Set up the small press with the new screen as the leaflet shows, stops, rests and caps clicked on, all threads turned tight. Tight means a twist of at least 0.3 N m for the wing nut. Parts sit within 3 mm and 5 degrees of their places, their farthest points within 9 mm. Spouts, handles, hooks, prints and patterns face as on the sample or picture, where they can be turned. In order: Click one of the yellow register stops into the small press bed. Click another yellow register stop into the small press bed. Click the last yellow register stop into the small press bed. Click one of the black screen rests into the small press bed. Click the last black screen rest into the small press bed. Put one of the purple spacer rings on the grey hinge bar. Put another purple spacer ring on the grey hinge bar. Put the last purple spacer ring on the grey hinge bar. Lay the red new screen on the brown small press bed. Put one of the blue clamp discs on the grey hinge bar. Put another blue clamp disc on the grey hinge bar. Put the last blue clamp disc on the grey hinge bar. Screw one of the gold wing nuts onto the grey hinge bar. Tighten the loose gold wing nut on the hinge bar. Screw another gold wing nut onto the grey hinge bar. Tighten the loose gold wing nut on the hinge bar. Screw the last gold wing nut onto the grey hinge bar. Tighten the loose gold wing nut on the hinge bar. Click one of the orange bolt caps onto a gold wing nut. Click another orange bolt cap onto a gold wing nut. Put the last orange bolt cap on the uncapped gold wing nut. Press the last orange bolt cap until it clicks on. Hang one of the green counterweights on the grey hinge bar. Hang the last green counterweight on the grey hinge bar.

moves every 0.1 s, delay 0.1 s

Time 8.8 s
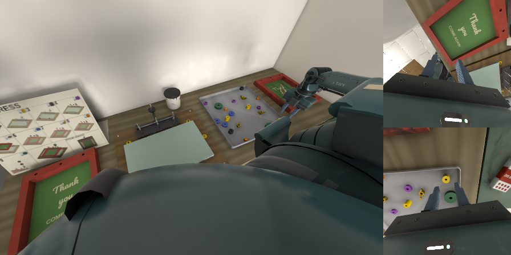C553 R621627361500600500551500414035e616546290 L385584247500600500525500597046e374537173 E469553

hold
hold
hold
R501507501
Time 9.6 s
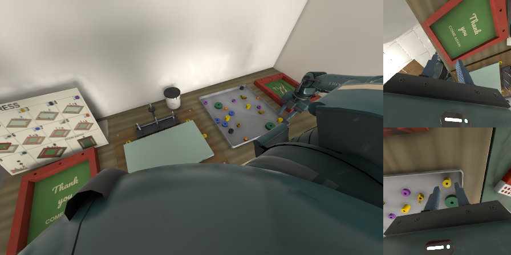C553 R621632361500600500551499414035e614543295 L385584247500600500525500597046e374537173 E469553

R501514500
hold
hold
R500500500
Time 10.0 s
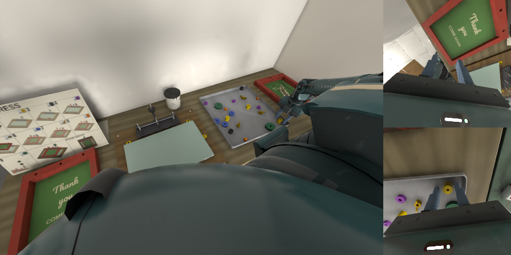C553 R621639362500600500551500414035e612542300 L385584247500600500525500597046e374537173 E469553

hold
R500500500500499500465
hold
R500500500500500500500
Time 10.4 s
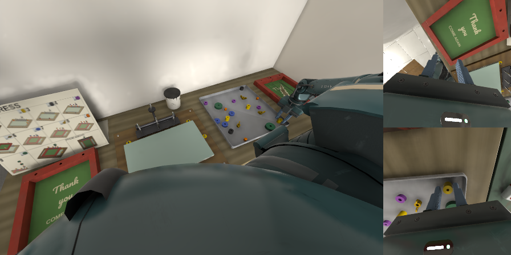C553 R621639362500600500551500414022e612542300 L385584247500600500525500597046e374537173 E469553

hold
R500499500
R500490500
R499479499e509499486
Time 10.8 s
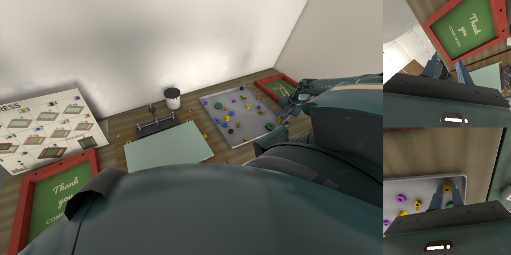C553 R621637362500600500551500414021e612542299 L385584247500600500525500597046e374537173 E469553

R493465498500498500500e511498480
R484457497500495500500e512499475
R467461495500492500500e509500479
R452471492499491500500e505501487
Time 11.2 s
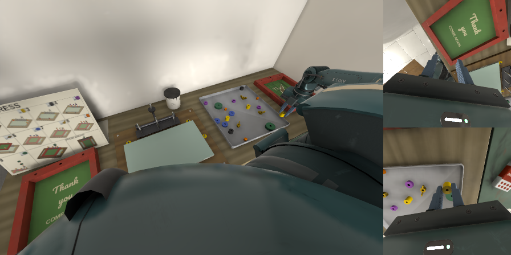C553 R614621360500600500557500418021e617541289 L385584247500600500525500597046e374537173 E469553

R441482492500490500500
R438490491500489500500
R438494490499488501500
R438495490499488501500
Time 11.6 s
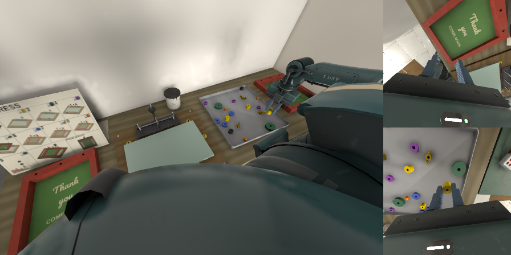C553 R588616357501600500570500428021e617541290 L385584247500600500525500597046e374537173 E469553

R438495490500488500500
R437494491500487500500
R437494491500487501500
R438495491500487501500
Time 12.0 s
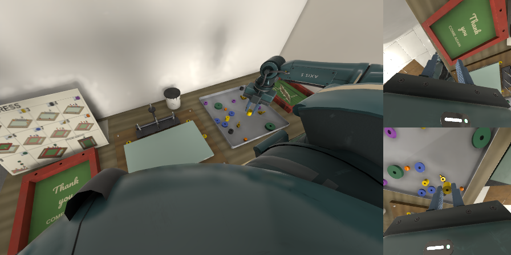C553 R561613352501600500582500442021e612540300 L385584247500600500525500597046e374537173 E469553

R438494490500487501500
R438494490499487500500
R439494491499486500500e467494538 Le500501500
R438494491500486501500e463492537
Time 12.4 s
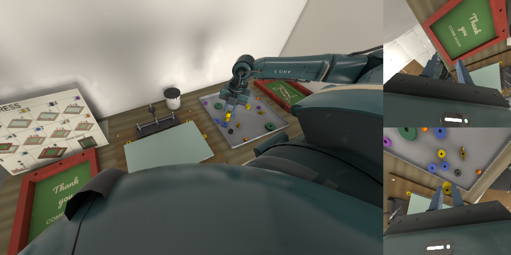C553 R535611348501600499592499460021e600538316 L385584247500600500525500597046e374537173 E469553

R438493491501486501500e457494536
R438494489500486500500e453495534
R438495490500487500500e448495531
R438495491500487501500e447495526
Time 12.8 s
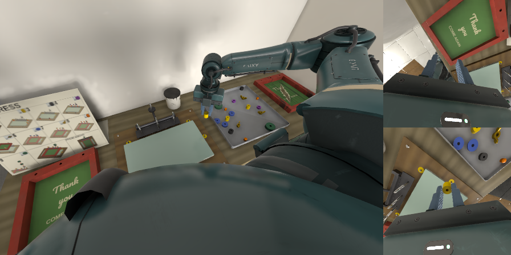C553 R508608344501600500598499480021e580536331 L385584247500600500525500597046e374537173 E469553

R438494490500486501500e445495521
R438493490500486500500 Le500500499
R438493490500487500500
R438494490500487501500
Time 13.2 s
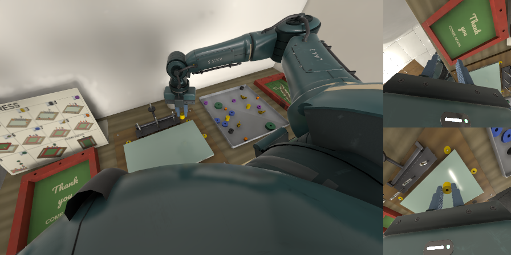C553 R485606340501600500600499497021e561534338 L385584247500600500525500597046e374538173 E469553

R439496490500487501500
R439494490500487500500
R438494490500488500500
R438496490500489501500
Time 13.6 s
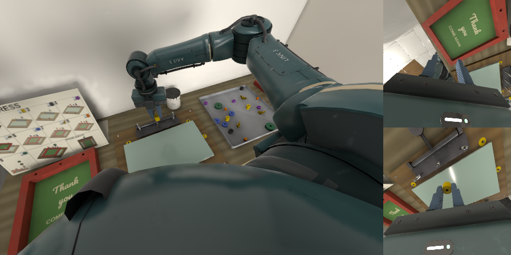C553 R455603336501600500598499519021e528534338 L385584247500600500525500597046e374537173 E469553

R439502490500489501500
R441509491501489501500
R447520492501490500500
R455530493501491500500
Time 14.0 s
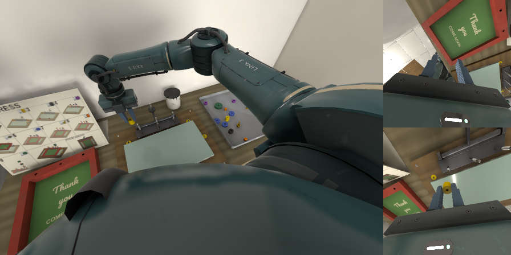C553 R429607332501600499594500534021e503539328 L385584247500600500525500597046e374537173 E469553

R470534496501493501500
R484533499501494501500
R494527502
R498518501500499500500
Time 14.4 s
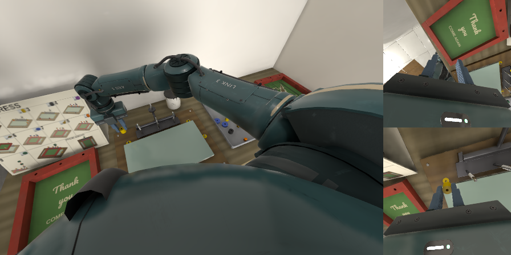C553 R420620330500600500591500542021e493548319 L385584247500600500525500597046e374537173 E469553

R500509501
hold
hold
hold
hold
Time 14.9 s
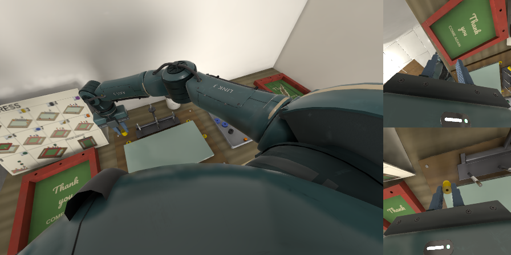C553 R420623331500600500591500542021e492550319 L385584247500600500525500597046e374537173 E469553

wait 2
R500506492
R501513485
R501521487
R501525495
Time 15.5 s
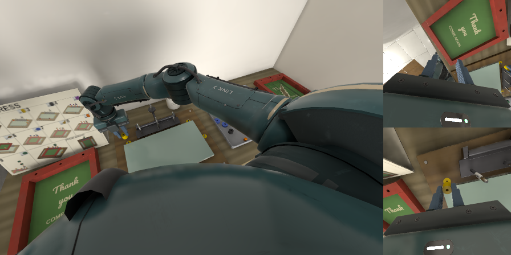C553 R421628326500600500591500542021e493552318 L385584247500600500525500597046e374537173 E469553

R500525498
R500521499
R500517500
R500514501
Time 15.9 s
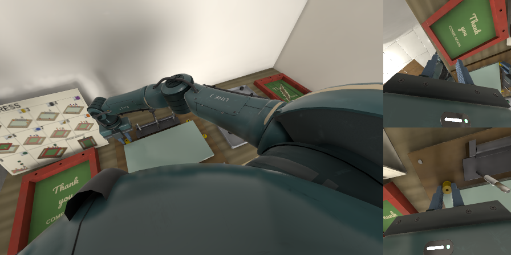C553 R421636326500600500591500542021e491556316 L385584247500600500525500597046e374537173 E469553

R501513500
hold
hold
hold
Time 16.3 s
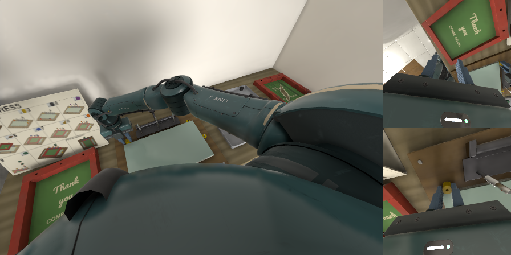C553 R420636326500600500591500542021e490557316 L385584247500600500525500597046e374537174 E469553

R500509500
R500505500
R500501500
R500499500
R500498500
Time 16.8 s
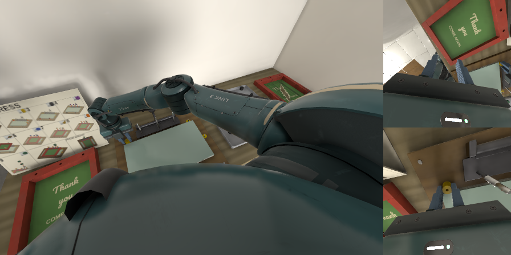C553 R421636326500600500591500542021e491557316 L385584247500600500525500597046e374537173 E469553

hold
hold
R500498500500500500514
hold
hold
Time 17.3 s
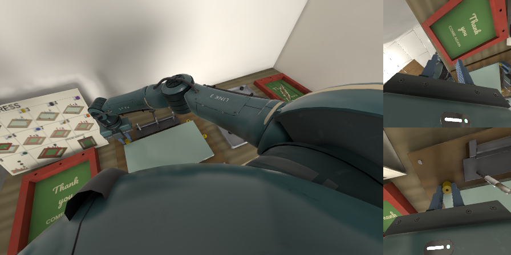C553 R421635326500600500591500542027e492556316 L385584247500600500525500597046e374537173 E469553

hold
R500495500
R500484500
R504469501500501500500
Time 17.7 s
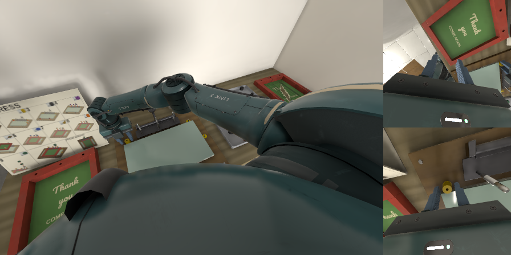C553 R421633326500600500591500542035e492554317 L385584247500600500525500597046e374537173 E469553

R509455503500503500500
R521450507500504500500
R536454511500505500500
R549467515499505500500
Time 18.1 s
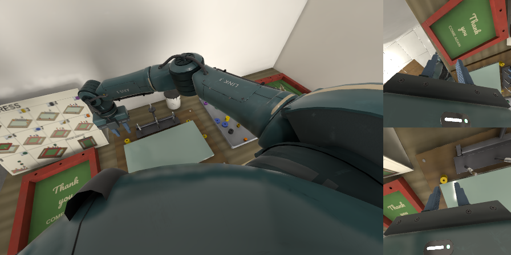C553 R427615328500600501592500538035e504542328 L385584247500600500525500597046e374537173 E469553

R557481518499505500500
R562495520499505499500e559488522
R563504520499506499500
R563509520500506499500
